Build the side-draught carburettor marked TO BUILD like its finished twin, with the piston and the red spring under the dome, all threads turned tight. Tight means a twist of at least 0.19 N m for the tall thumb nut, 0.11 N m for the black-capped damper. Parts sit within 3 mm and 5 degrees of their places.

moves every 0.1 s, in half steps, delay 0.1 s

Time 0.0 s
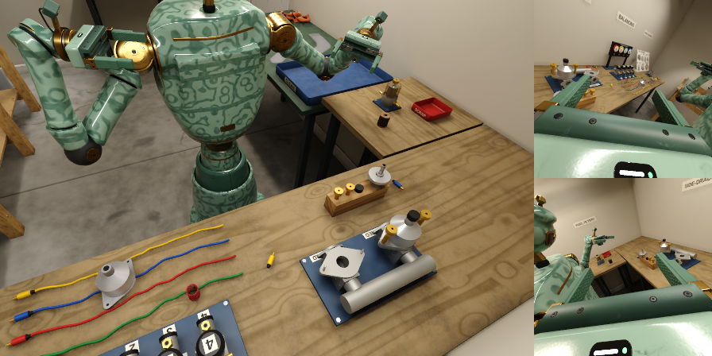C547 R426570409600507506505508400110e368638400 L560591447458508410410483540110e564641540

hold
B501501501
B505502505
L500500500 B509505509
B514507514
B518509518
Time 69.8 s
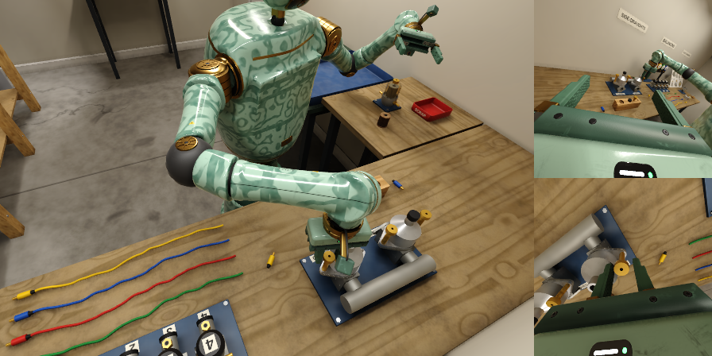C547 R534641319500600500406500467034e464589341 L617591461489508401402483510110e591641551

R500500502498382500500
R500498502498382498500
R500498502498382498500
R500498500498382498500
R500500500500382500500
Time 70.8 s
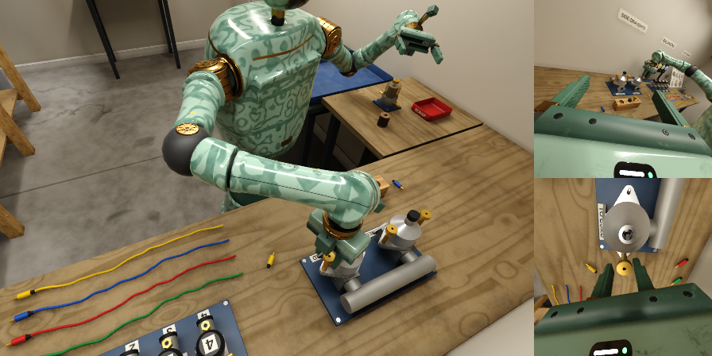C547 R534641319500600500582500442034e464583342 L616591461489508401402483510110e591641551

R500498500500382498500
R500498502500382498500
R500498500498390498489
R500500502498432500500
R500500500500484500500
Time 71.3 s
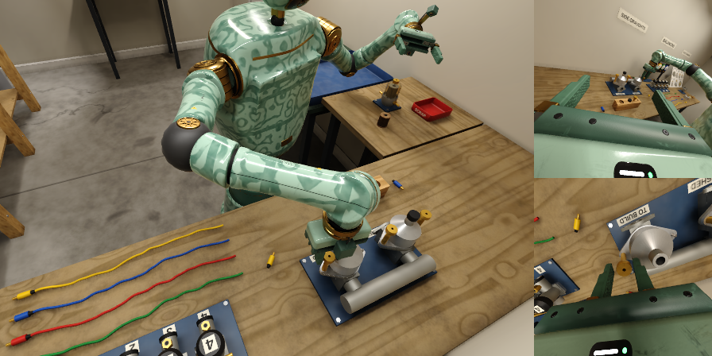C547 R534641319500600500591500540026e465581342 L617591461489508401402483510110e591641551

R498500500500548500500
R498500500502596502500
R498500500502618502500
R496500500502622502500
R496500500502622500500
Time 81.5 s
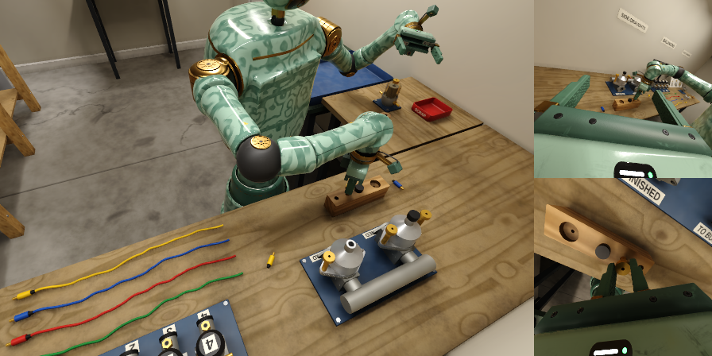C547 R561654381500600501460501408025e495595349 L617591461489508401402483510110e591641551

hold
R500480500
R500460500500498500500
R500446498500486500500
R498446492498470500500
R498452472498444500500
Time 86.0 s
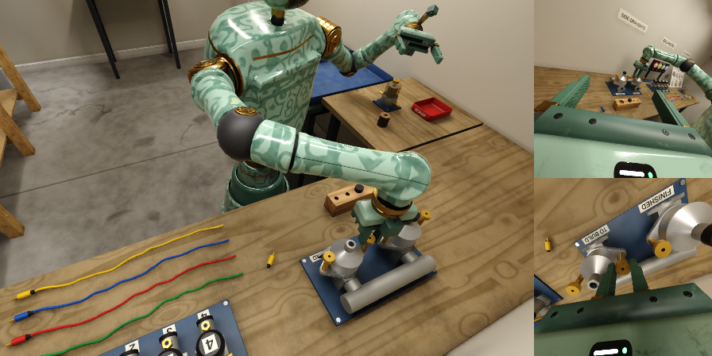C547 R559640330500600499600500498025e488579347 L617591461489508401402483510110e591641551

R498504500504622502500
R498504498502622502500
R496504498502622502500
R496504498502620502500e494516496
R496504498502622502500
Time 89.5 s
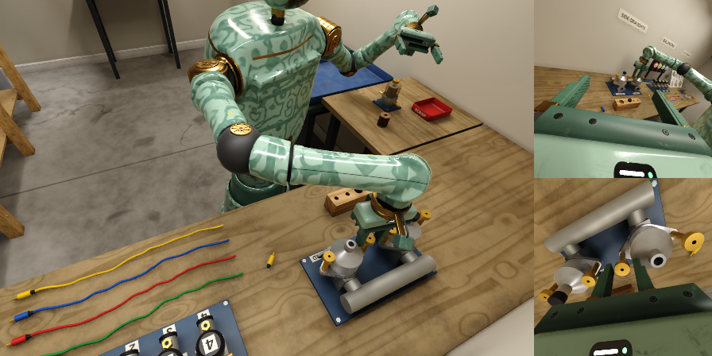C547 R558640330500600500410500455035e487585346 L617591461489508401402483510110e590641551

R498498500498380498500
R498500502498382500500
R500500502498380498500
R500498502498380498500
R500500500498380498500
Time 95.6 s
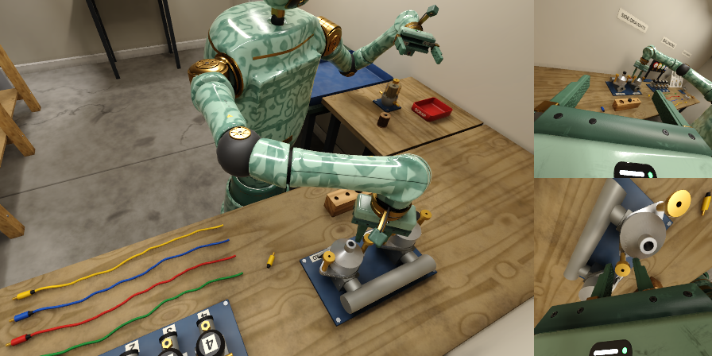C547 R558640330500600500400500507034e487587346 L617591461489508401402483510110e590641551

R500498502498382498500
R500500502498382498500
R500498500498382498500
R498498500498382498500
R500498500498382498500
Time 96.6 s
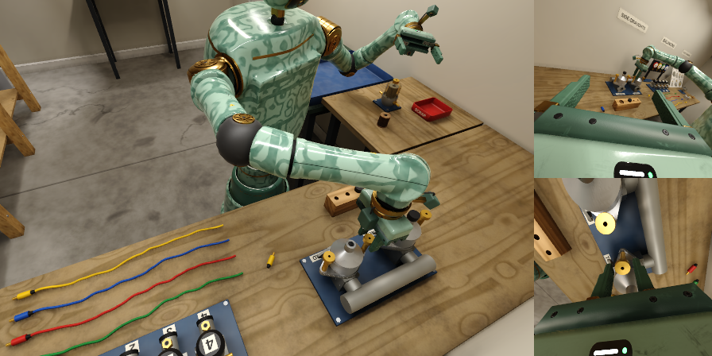C547 R558640330500600499553500415034e488581347 L616591461489508401402483510110e590641551

R498500502500382498500
R498498500498382498500
R500498500498382498500
R500498500498382498500
R500500500498382500500
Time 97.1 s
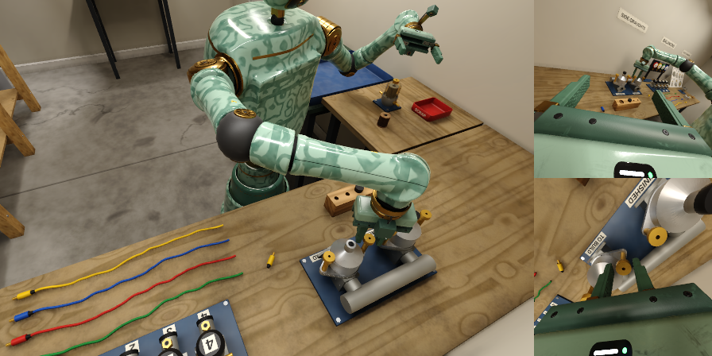C547 R558640330500600500600500508034e487579347 L617591461489508401402483510110e590641551

R498500500498390500489
R498498500500432500500
R498498500500486500500
R498498500500548500500
R498498500502594500500
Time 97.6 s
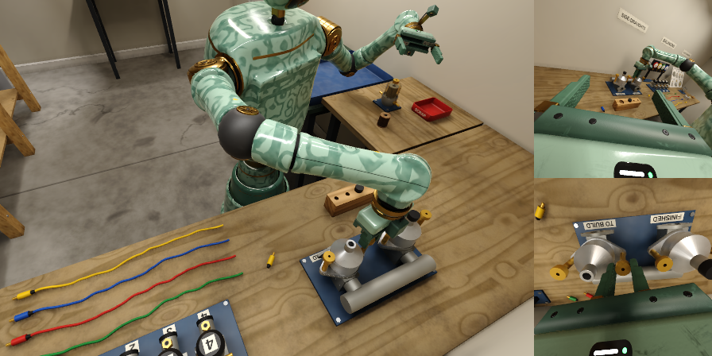C547 R559640330500600500590500544026e488578348 L617591461489508401402483510110e590641551

R498498500502616502500
R496498500502620502500
R496498500502620502500
R496498500502620502500
R496500500500620502500
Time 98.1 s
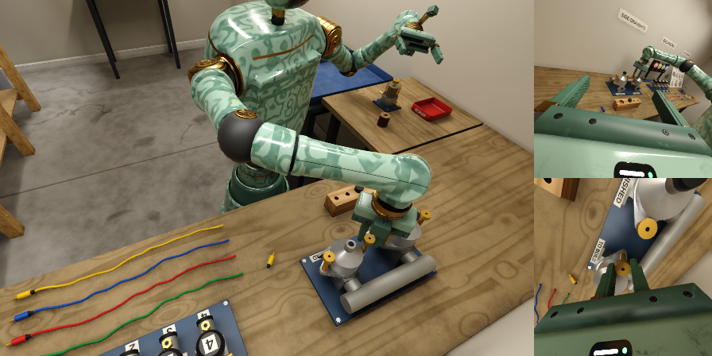C547 R559640330500600500581500441026e488580347 L617591461489508401402483510110e590641551

R496500500500620502500
R496500500502618502500
R496500500502618502500e500518496
R498500500502618502500
R498498500502618500500
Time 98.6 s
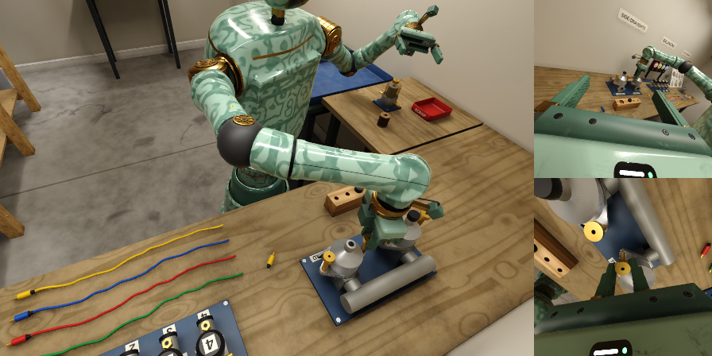C547 R558640330500600500484500401026e487583346 L617591461489508401402483510110e590641551

R498498498502620500500
R498498498502618502500
R498500496502618502500
R498500496500620502500
R498500496500620502500
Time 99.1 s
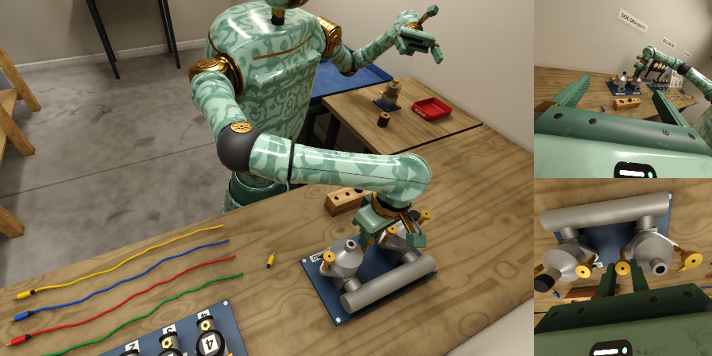C547 R559640330500600500405500469025e487586346 L617591461489508401402483510110e590641551

R498500496502620502500
R496500496502618502500
R496500496500618502500
R496500496500618502500
R496500496500620502500
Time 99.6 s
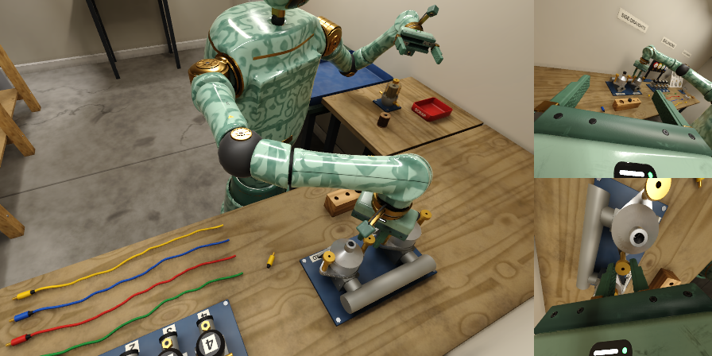C547 R559640330500600500429500571025e487589346 L617591461489508401402483510110e590641551

R496500496500620502500
R496500498502618500500
R496500498502618500500
R496500496502610502509
R496500496500568502500
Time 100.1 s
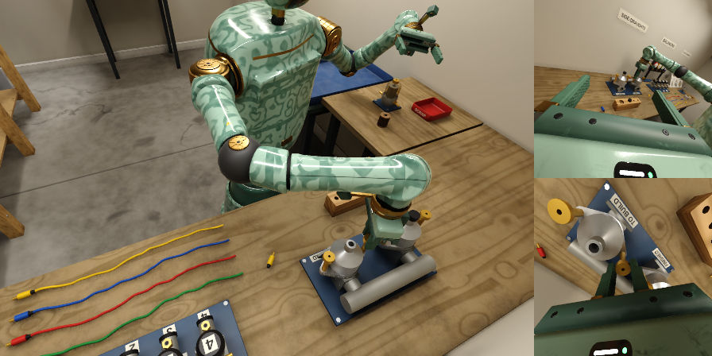C547 R559640330500600500528500596025e487593346 L617591461489508401402483510110e590641551

R496500496500516500500
R496500496500452500500
R496500496498404500500
R500500502498382498500
R500498504498380498500
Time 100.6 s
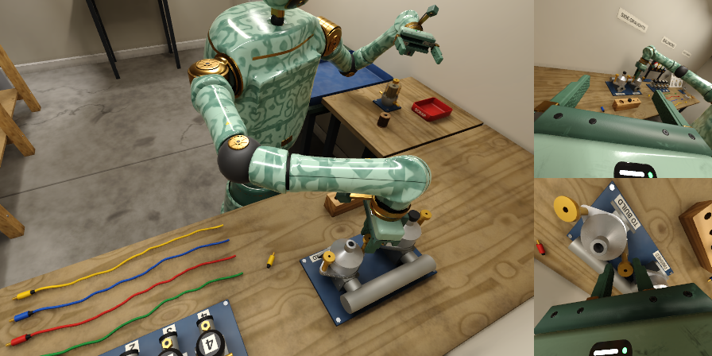C547 R558641330500600500482500598034e487591345 L616591461488508401402483510110e590641551

R500498502498380500500
R500498500498380500500
R500500500498378498500
R500500502498378498500
R498498502498380498500
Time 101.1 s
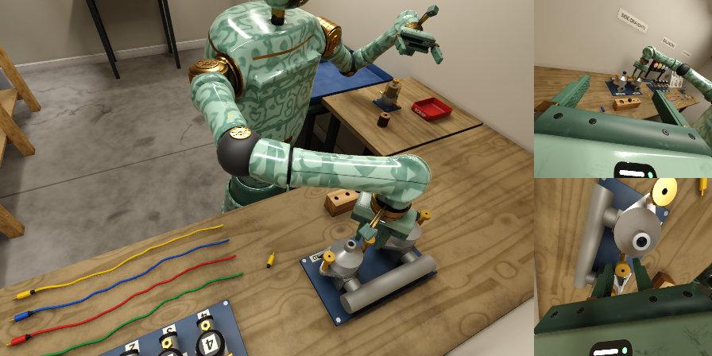C547 R558641330500600500404500526034e487587346 L617591461489508401402483510110e590641551

R500498500498380498500
R500500500498380500500
R500498502498378500500
R500498502500380498500
R500500500500380498500
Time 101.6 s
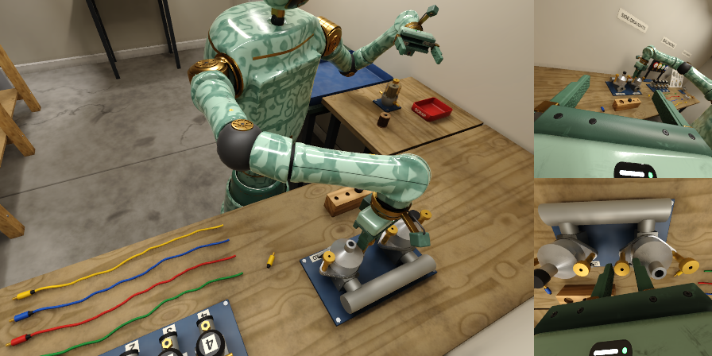C547 R558641330500600500434500425034e487584346 L617591461489508401402483510110e590641551

R500498500498380498500
R500500500498378498500
R498500502498378498500
R498498500498380498500
R498498500498380498500
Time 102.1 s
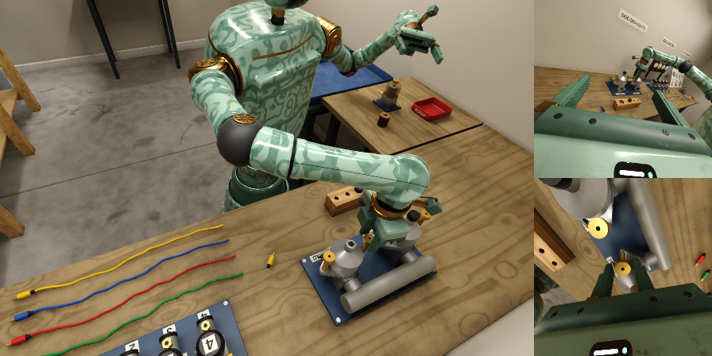C547 R558641330500600500538500408034e487581347 L617591461489508401402483510110e590641551

R500500502498380498500
R500500500498380498500
R500498500498380500500
R500498500498380500500
R498500502500386498500
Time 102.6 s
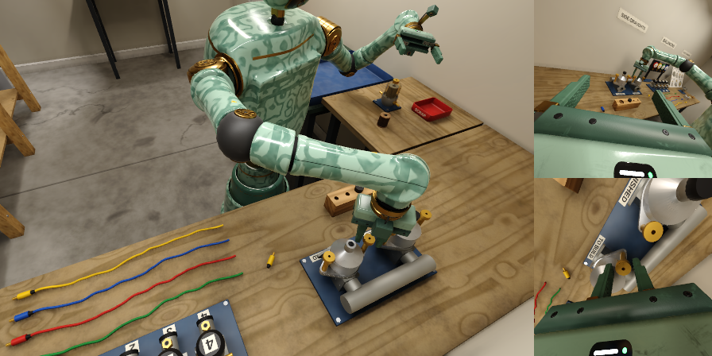C547 R558641330500600500600500494034e488579347 L617591461489508401402483510110e590641551

R498498500500428498500
R498498500500474500500
hold
hold
R500500500500550500489
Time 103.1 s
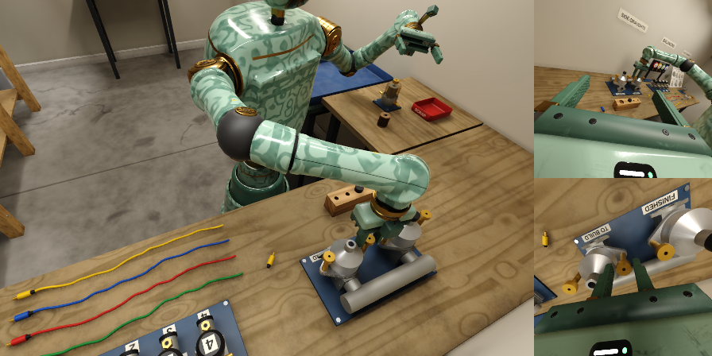C547 R558641330500600500597500526034e488578347 L617591461489508401402483510110e590641551

R500500500500600502500
R498500500502620502500
R498500500502620502500
R498500500502622502500
R498500500502622502500
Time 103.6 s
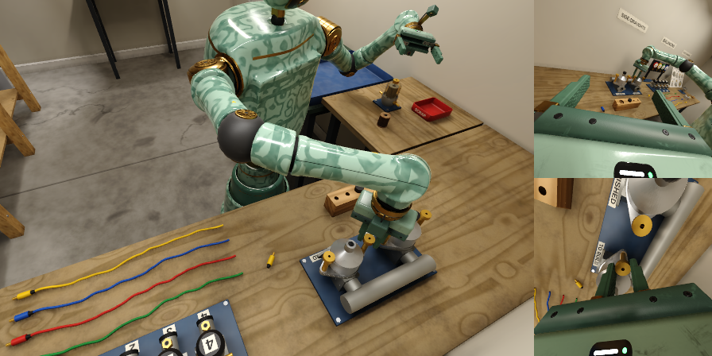C547 R559641330500600500572500431025e488580347 L617591461489508401402483510110e590641551

R498500500502620502500e496518496
R498500500502620502500
R498500500502622502500
R498500500500622502500
R498500498500620502500
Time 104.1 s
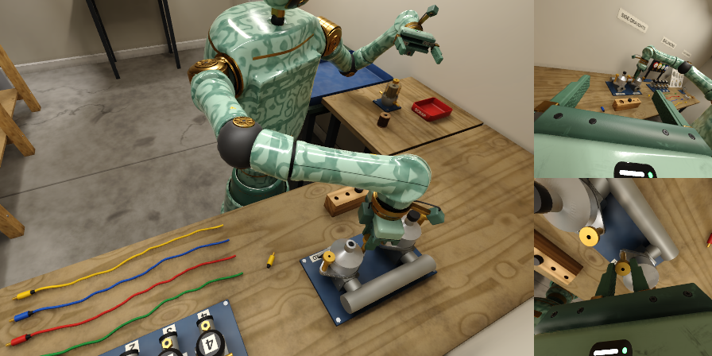C547 R559641330500600500469500405025e487583346 L617591461489508401402483510110e590641551

R498500498502620500500
R498500498502622500500
R496500498502620502500
R496500498502620502500
R496500498502620502500
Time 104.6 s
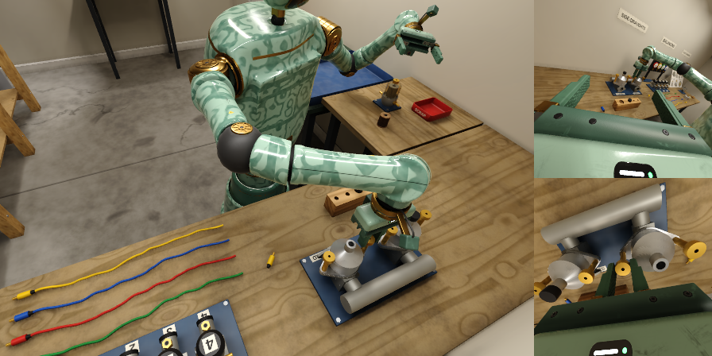C547 R559641330500600500401500485025e487586346 L617591461489508401402483510110e590641551

R496500498502622502500
R496500498502622502500
R496500498500622502500
R496500498500622502500
R496500498502622502500
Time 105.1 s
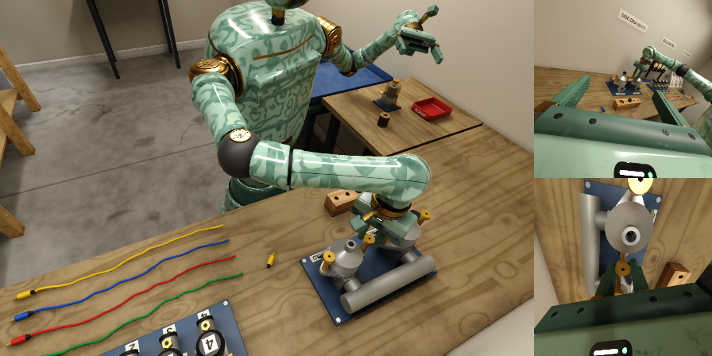C547 R559641330500600500444500583025e487590346 L617591461489508401402483510110e590641551

R496500498502620502500
R496500498502620502500
R496500496502612502509
R496500496502570500500
R498498500500516500500
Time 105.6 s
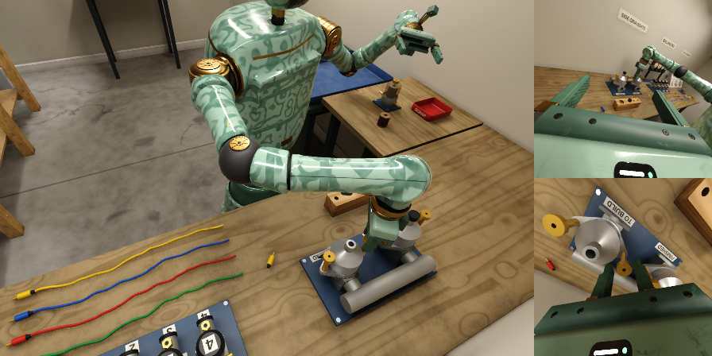C547 R558641330500600500536500593034e487593346 L616591461488508401402483510110e590641551

R500498502498452500500
R500498502498406500500
R500498502500386498500
R500500500500382498500
R500500500498380498500
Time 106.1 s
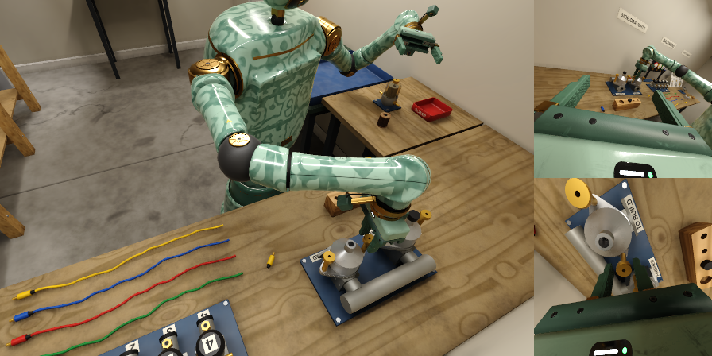C547 R558641330500600500460500592034e487590346 L616591461489508401402483510110e590641551

R500500502498380498500
R498498502498382498500
R498498500498382498500
R500498500498382498500
R500498502498382500500
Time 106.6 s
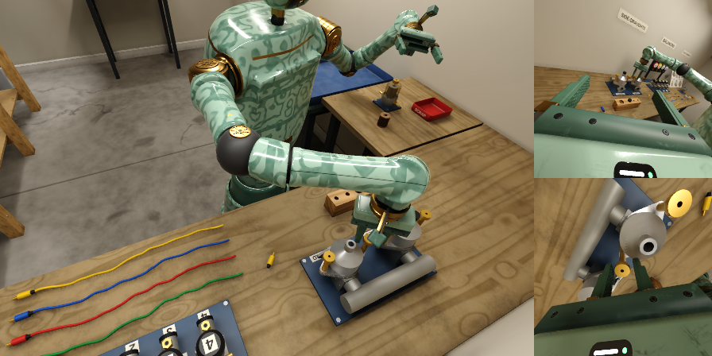C547 R558641330500600500400500506034e487586346 L616591461489508401402483510110e590641551

R500500502498382498500
R500500500498382498500
R498500500498382498500
R500498500498382498500
R500498502498382498500
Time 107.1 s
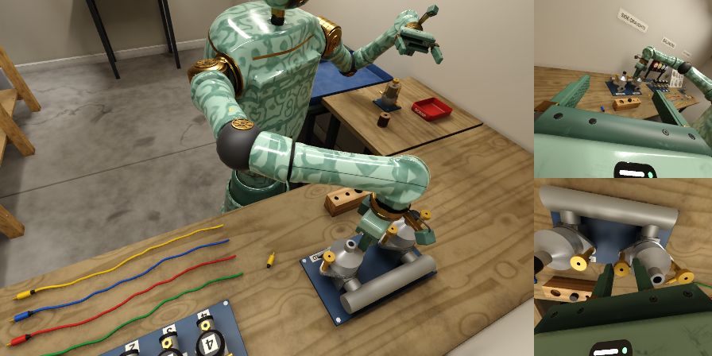C547 R558641330500600500448500414034e487583346 L617591461489508401402483510110e590641551

R500498502498380498500
R498500500498382498500
R500498500498382498500
R500498500498382500500
R500500502498382500500
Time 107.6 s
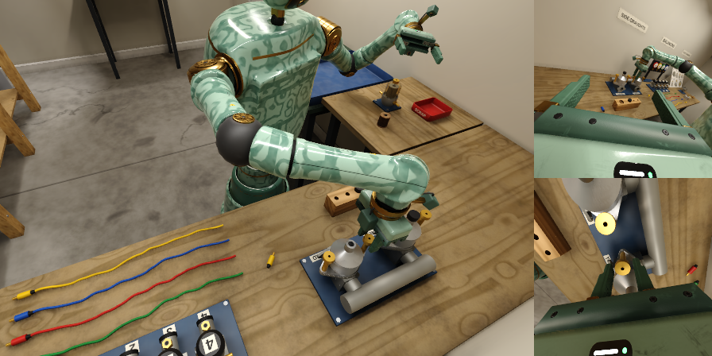C547 R558641330500600500553500415034e488581347 L616591461489508401402483510110e590641551

R498500500498382498500
R498498500500382498500
R498498500500382498500
R500500502498382498500
R500500500498382498500
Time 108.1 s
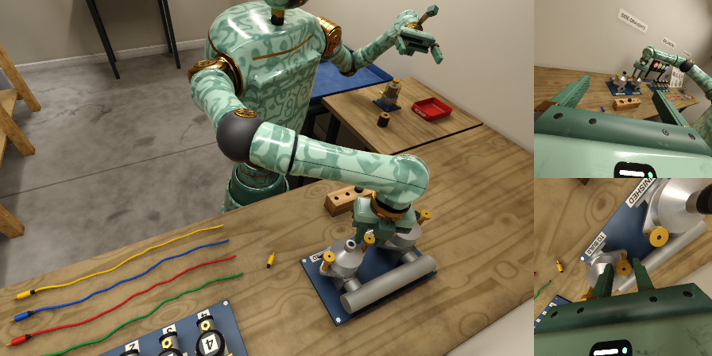C547 R558641330500600500600500508034e487579347 L617591461489508401402483510110e590641551

R500498500498390500489
R500498500498432500500
R498498500500486500500
R498498500500548500500
R498498500502596502500
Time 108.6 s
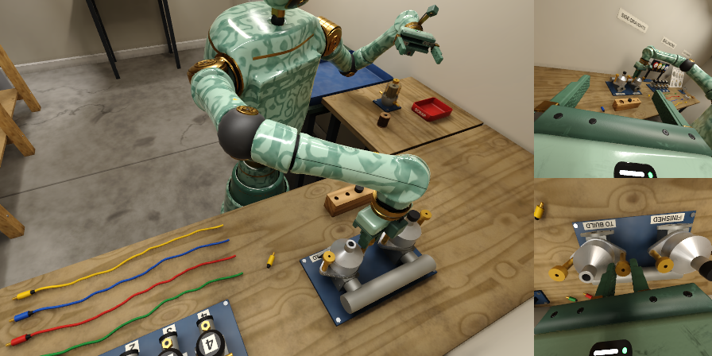C547 R559641330500600500590500544025e488578348 L617591461489508401402483510110e590641551

R498498498502616502500
R498498498502622502500
R498498498500622500500
R496498498500622500500
R496498498502622502500
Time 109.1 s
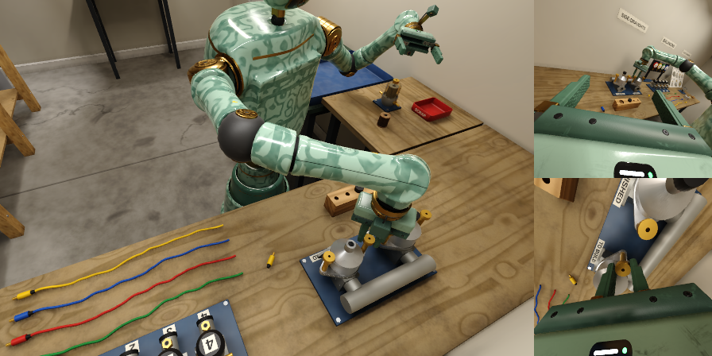C547 R559641330500600500580500440025e488580347 L617591461489508401402483510110e590641551

R496500498502622502500e498518496
R496500500502622502500
R496500500502622502500
R496500500502622502500
R496500500502622502500
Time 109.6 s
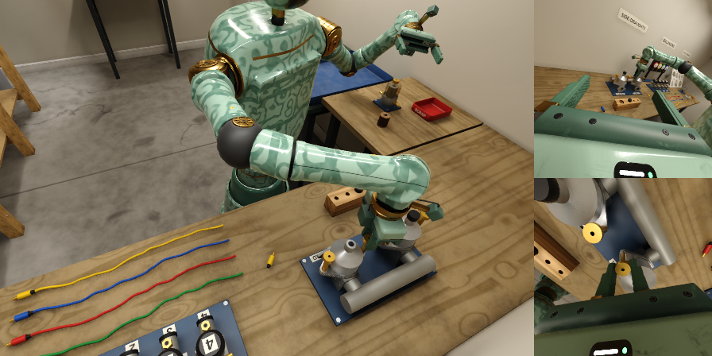C547 R559641330500600500481500402025e487583346 L617591461489508401402483510110e591641551

R496500498502622502500
R496500498502622502500
R496500498502622502500
R496500498502622502500
R496500498502620502500
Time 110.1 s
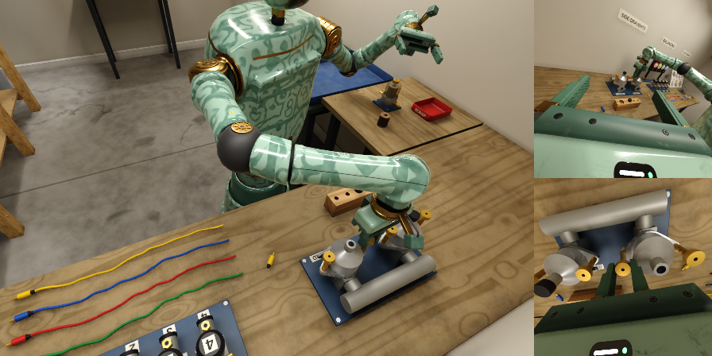C547 R559641330500600500403500474025e487586346 L617591461489508401402483510110e591641551

R496500498502622502500
R496500498502622502500
R496500498502622502500
R496500498502622502500
R496500498502614502492
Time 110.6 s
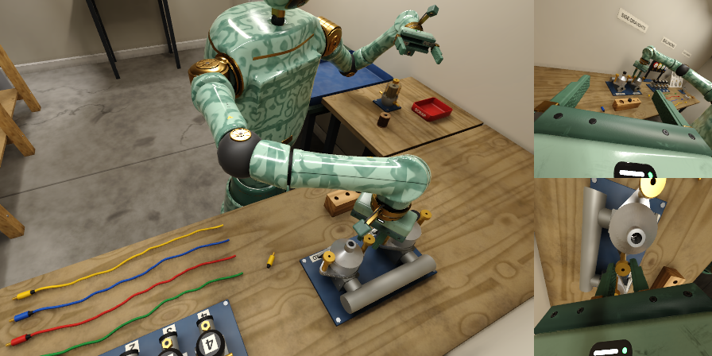C547 R559641330500600500434500575025e487589346 L617591461489508401402483510110e591641551

R496500498500574502500
R496500498500534502500
R498500498500526500500
R498500498500532500500
R498500498500524500500
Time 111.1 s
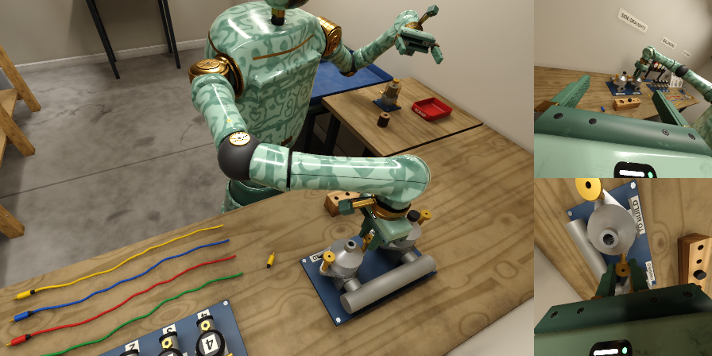C547 R559641330500600500473500596025e487591346 L617591461489508401402483510110e590641551

hold
R498500498500504500500
hold
R498500498500502500513
hold
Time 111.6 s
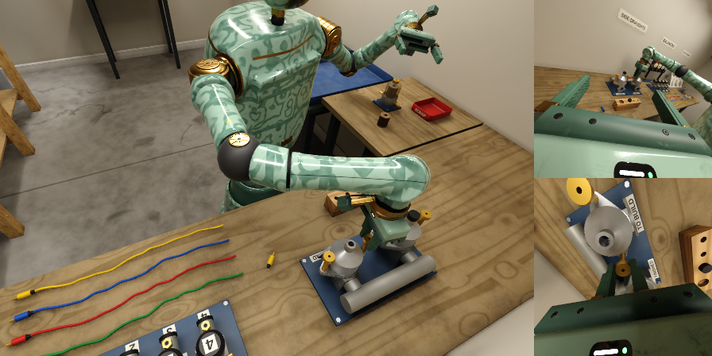C547 R558641330500600500478500597038e487591345 L617591461489508401402483510110e590641551

R498498500
hold
R500494500
R500480500
R500466506500498500500
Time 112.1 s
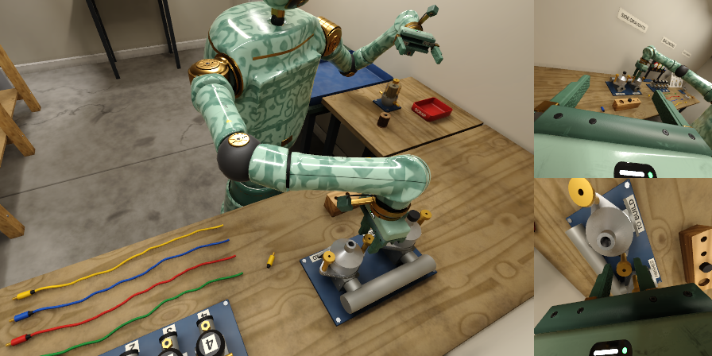C547 R558639330500600500478500598038e487590346 L617591461489508401402483510110e591641551

R502466524500488500500
R507476544500470500504
R511492560500436500500
R513504568500406500503
R513512570500390500500
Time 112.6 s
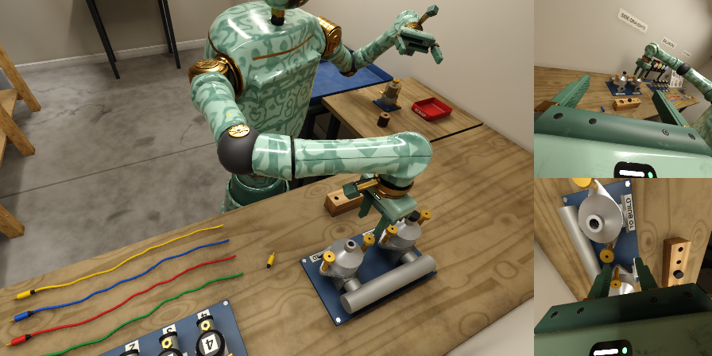C547 R561635342500600500438500579045e488586346 L617591461489508401402483510110e590641551

R513514568498386498500
R513516564500386498500
R511516564500386498500
R511516564500386498500
R513514564500386498500
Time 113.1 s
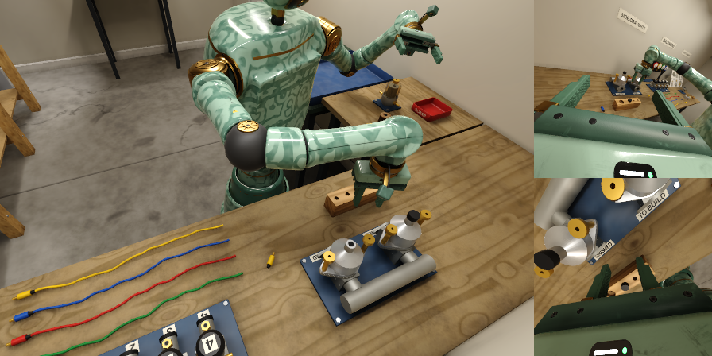C547 R564640359500600500401500485045e492585348 L617591461489508401402483510110e591641551

R513514564498386498500
R511514564498386498500
R511514564500386498500
R513516564500390498500
R513520562500410498500
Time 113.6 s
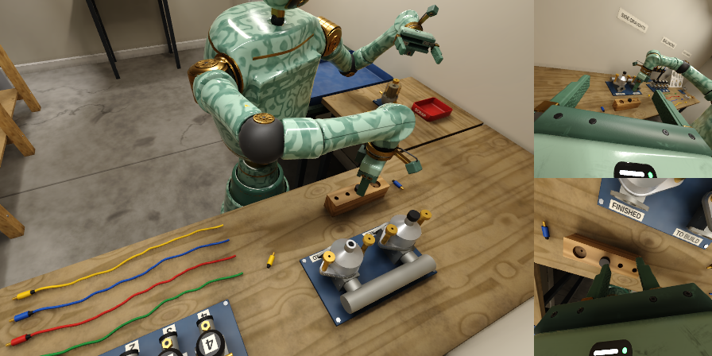C547 R568644376500600500465500406045e499583351 L616591461489508401402483510110e591641551

R511522556500436500500
R505520538500466500500
R502518522500486500500
R500512508
hold
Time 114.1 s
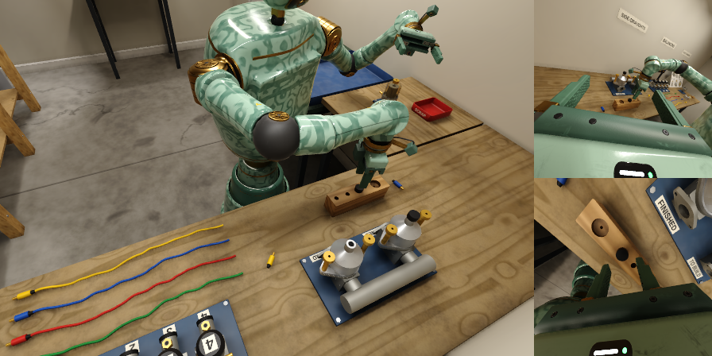C547 R569649385500600500496500400045e504585354 L617591461489508401402483510110e591641551

hold
hold
hold
R504514500
R506528500500502498500
R506536500
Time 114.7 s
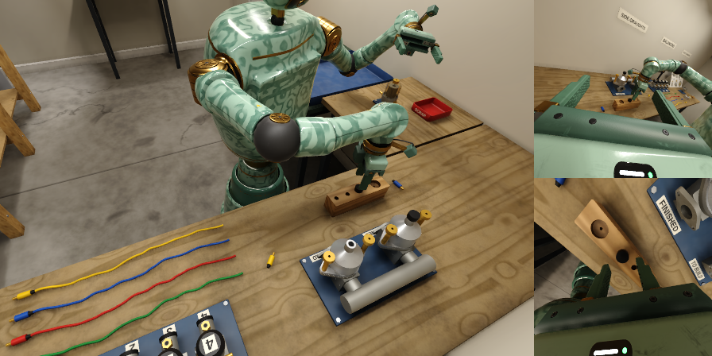C547 R570652385500600500495500400045e504587354 L617591461489508401402483510110e590641551

R502536500
R500530502
R500520502
R500508500
hold
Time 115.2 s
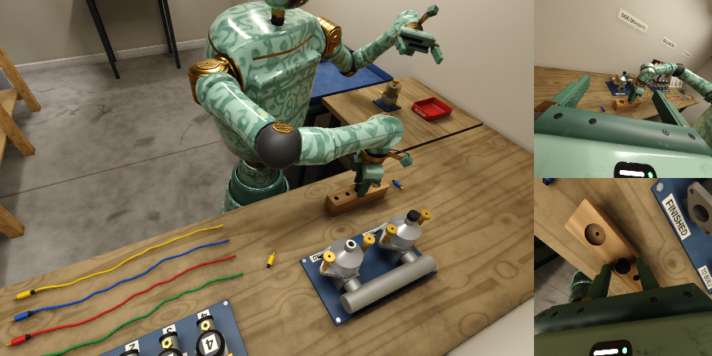C547 R571659385500600500495500400045e505591354 L617591461489508401402483510110e591641551

R498500500502500500460
R498500500502500500460
R500500500500500500470
hold
hold
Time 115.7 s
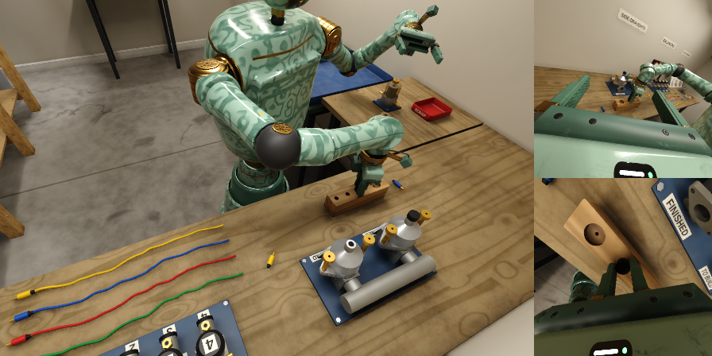C547 R570659385500600500495500400024e505591354 L617591461489508401402483510110e590641551

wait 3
R498480500
R498460500
R500444500500494500500
R500438500500486500500
R496438494500476500500
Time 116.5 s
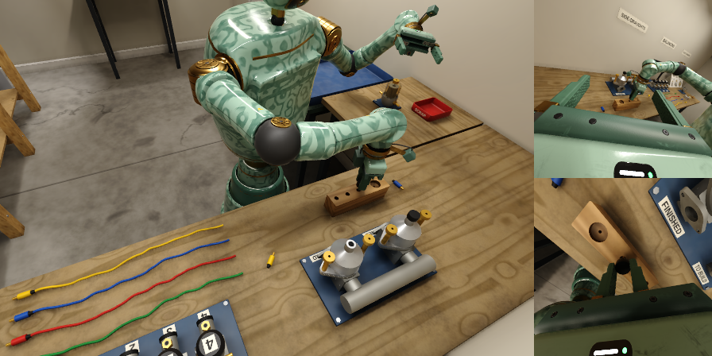C547 R571650385501600501498501400024e504585354 L617591461489508401402483510110e590641551

R492440482500462500500
R481444456498440500500
R471448430498418498500
R463452411500404498500
R460454399498396498500
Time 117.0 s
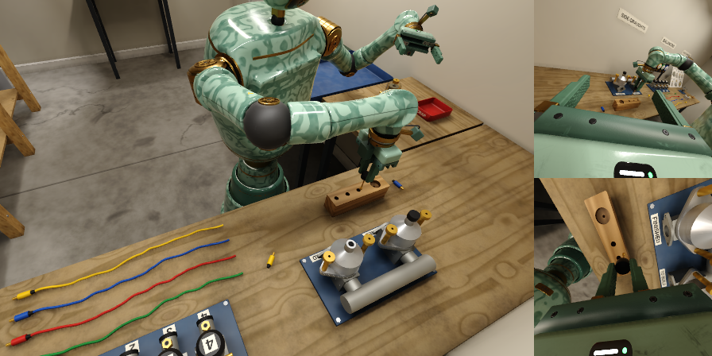C547 R566635373501600500549500413024e494574351 L617591461489507401402483510110e590641551

R460458397498394498500
R460458397498392500500
R458458397496392500500
R458458399496394498500
R460460401498404498500
